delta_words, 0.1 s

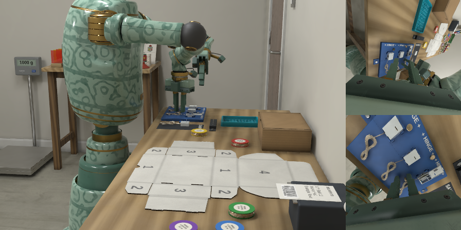R 27 398 1726, 0 100 0, 86 0 -50, 19. L 121 303 1853, -9 70 -71, -8 -72 -69, 27. Base. Camera 1252, 0 24 97, 100 0 0

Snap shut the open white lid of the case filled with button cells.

R left 3 away 1 L right 0
